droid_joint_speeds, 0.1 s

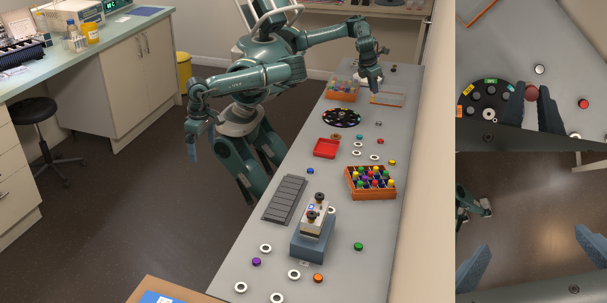R joints 121 26 69 109 62 86 40, 57 -589 192, 0 0 -100, 0 -100 0, 110. L joints 104 27 -90 103 87 -102 112, 467 111 161, 24 21 -95, 61 -79 -1, 17. Torso joints 338. Base. Camera 656 -1542 915, -39 74 -55, 90 44 -5

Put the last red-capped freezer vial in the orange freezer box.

[-0.01, 0.00, 0.02, 0.00, 0.01, -0.01, 0.01, 0.00, -0.01, -0.76, -0.06, -0.70, -0.01, 0.06, 0.01, 0.89, 0.005, 0.000, 0.000, 0.00]
